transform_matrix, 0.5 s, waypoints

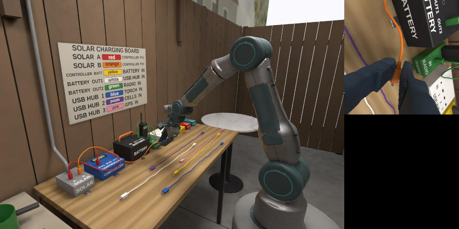R 618 -28 91, 55 0 -83, 73 -48 49, 11. Base. Camera -73 662 513, 64 -72 -27, -74 -67 0
matrix: 0.403 0.728 0.555 0.618 0.876 -0.482 -0.005 -0.028 0.264 0.488 -0.832 0.091; gripper: 0.011
base: 0.000 0.000 0.000

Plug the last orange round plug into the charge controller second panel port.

matrix: 0.442 0.352 0.825 0.627 0.578 -0.815 0.039 0.091 0.686 0.460 -0.564 0.115; gripper: 0.000
